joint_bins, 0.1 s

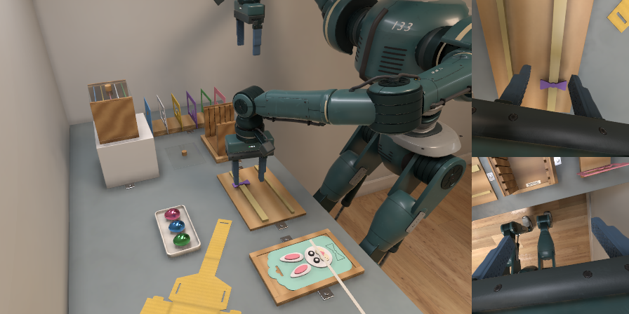R joints -28 133 44 111 -53 83 -135, 389 -245 304, 0 0 -100, 0 -100 0, 110. L joints 87 18 -101 78 -90 78 -39, 514 61 57, 0 0 -100, 99 -16 0, 54. Torso joints 372. Base. Camera 803 723 575, -30 -79 -53, -93 36 -1

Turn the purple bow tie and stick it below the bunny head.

128 128 128 128 128 128 128 255 126 121 128 120 128 128 136 126 128 128 128 128
